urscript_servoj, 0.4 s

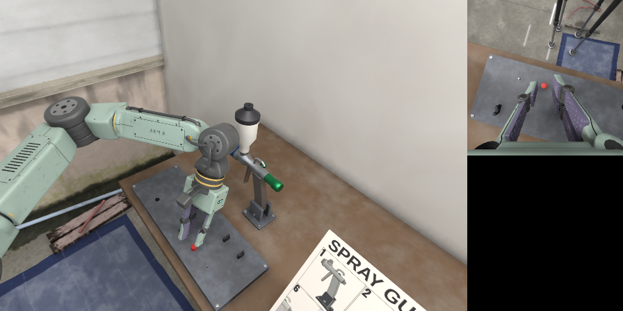R joints -51 97 83 106 -121 -100 -78, 620 -53 895, -37 -13 -92, -34 94 0, 27. Torso joints 616. Base. Camera 479 -380 1466, 45 60 -67, 83 -56 5
servoj([-0.8905, 1.6941, 1.4411, 1.8430, -2.1192, -1.7514, -1.3675])
rq_move(198)
set_torso([0.616])
set_base([0.000, 0.000, 0.0000])

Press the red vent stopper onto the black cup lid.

servoj([-0.8902, 1.6551, 1.4795, 1.8686, -2.0726, -1.7185, -1.3742])
set_base([0.000, 0.000, 0.0005])
